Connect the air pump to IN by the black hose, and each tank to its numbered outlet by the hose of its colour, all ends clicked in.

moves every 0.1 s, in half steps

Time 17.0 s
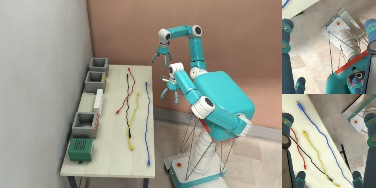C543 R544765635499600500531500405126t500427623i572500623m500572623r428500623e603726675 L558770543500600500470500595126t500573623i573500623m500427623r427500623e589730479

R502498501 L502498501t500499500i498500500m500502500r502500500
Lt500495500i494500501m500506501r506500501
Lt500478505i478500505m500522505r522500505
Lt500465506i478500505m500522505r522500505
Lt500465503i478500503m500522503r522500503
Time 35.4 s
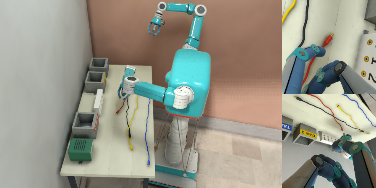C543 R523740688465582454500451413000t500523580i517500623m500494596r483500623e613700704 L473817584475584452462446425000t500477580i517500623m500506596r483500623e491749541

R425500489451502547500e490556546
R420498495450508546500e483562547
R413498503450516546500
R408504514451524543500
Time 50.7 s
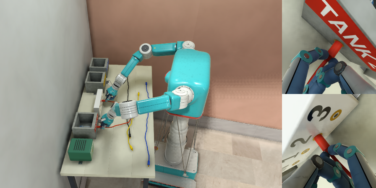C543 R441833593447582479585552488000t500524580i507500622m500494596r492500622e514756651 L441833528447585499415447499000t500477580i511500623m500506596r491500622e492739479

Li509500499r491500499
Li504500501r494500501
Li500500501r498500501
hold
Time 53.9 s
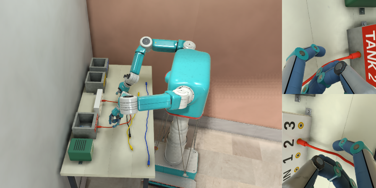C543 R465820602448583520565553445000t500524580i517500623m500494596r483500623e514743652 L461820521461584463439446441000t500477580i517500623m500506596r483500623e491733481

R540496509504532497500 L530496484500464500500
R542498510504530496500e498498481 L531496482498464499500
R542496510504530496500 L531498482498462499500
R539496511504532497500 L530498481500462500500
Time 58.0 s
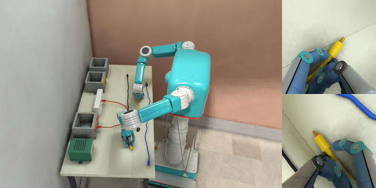C543 R502843620503584555496555416000t500524580i517500623m500494596r483500623e516763652 L492843498525584452538446425000t500477580i509500622m500506596r491500622e495750471

Li483500490
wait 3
Lr517500489
hold
hold
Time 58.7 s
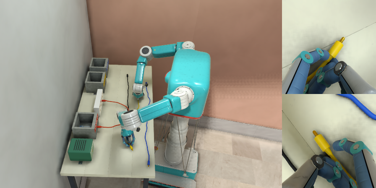C543 R502843620503584555496555416000t500524580i517500623m500494596r483500623e516762652 L492843498525584452538446425000t500477580i508500622m500506596r491500622e495750471

Ri491500500r509500500
Ri487500497r513500496
Ri486500495r514500495
Ri488500494r512500494
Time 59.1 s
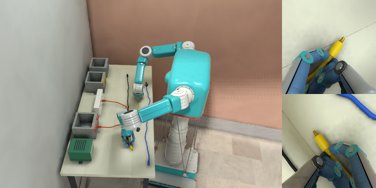C543 R502843620503584555496555416000t500524580i509500622m500494596r491500622e516763652 L492843498525584452538446425000t500477579i508500622m500506596r491500622e495750471

Ri485500491r515500492
Ri484500491
hold
hold
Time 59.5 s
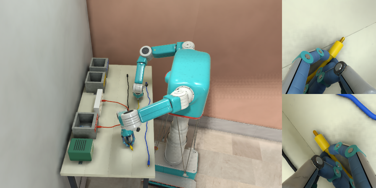C543 R502843620503584555496555416000t500524580i508500622m500494596r492500622e516763652 L492843498525584452538446425000t500477580i508500622m500506596r491500622e495750471

hold
R502480501 L502476501
R502464501500498500500 L499452502499504502500
R499458502500490500500 L492436507499516502500
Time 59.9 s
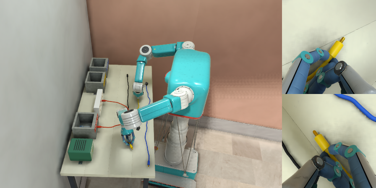C543 R502840620502584555496555416000t500524580i508500622m500494596r492500622e515760653 L491838498524584451537446425000t500477580i508500622m500506596r491500622e496747470

R498458504500480500500 L483434516499528502500
R493458505500474500500 L469442531499534502500e489464521
R488460510500472500500 L457458541499536502500e482474536
R482466513500472500500 L447476547499536502500e478488543
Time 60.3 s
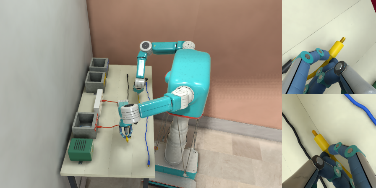C543 R500831621492584554511554417000t500524580i508500622m500494596r492500622e515753656 L484826504510584447519446418000t500477580i508500622m500506596r492500622e494740474

R478472516500472500500 L445488551501534503500e478498547
R473478518500470500500 L449494557501534503500e479502554
R472484520498470499500e503480521 L457498563501536503500
R469486520498472499500e504474522 L467496569501536503500
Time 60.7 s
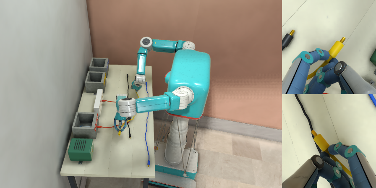C543 R494827625481584551530554421000t500524580i508500622m500494596r492500622e515747661 L473825516495584446497446416000t500477580i508500622m500506596r492500622e489740486

R467488521500472500500 L474494574501536503500
R471498521500472500500 L481500573501536503500
R469496522500472500500 L482496576501536503500
R469498522500472500500 L489496575501534503500
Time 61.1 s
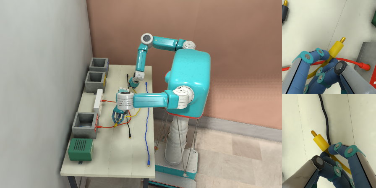C543 R486826630471584545546554430000t500524580i508500622m500494596r492500622e516743666 L467825533479584450475446420000t500477579i508500622m500506596r492500622e486741498

R468496520500472500500 L491496576503534504500
R468496520500472500500 L492496577504536502500
R469496522499472502500 L495496576502536501500
R469496522499470502500 L497496577502536501500
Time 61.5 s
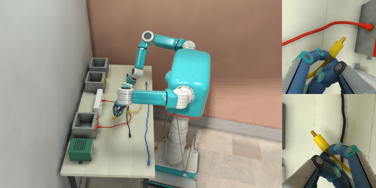C543 R478826634462584538560554441000t500524580i508500622m500494596r492500622e518740671 L465825550465584459455447428000t500477580i508500622m500506596r492500622e485742510

R469498522498470499500 L497496577501534503500
R467498521498472499500 L498496575503534504500
R467498521500472500500 L499498578504536502500
R468500520500472500500 L499498578502536501500e507500548
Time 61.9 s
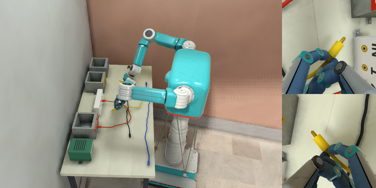C543 R470826639455585528572553456000t500524580i508500622m500494596r492500622e521739677 L463825567454584471438447442000t500477580i508500622m500506596r492500622e486743520

R469500518500472500500 L500496576502536501500e509498549
R467502517500472500500 L500496576502536501500
R465504516499472502500 L500496576504534502500
R464508513497472501500 L498498575504534502500
